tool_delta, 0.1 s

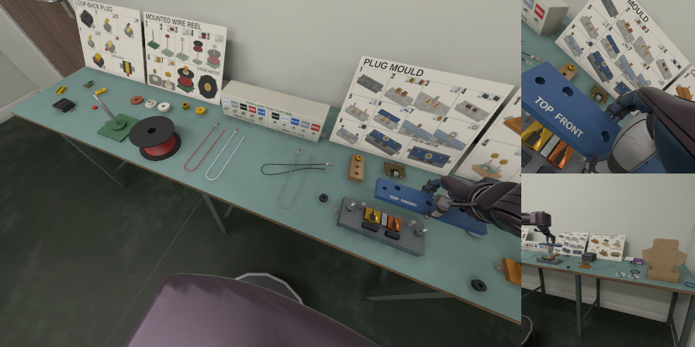R 383 419 193, 0 100 0, 40 0 92, 48, tips 13 9 105, 20 70 106, 6 70 106, -8 35 47, -18 35 43. Base. Camera 601, 0 84 55, 100 0 0

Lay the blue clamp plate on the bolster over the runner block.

R507499510500500500485t502533492i499484498m499483496r500500500l500499501 B500500500
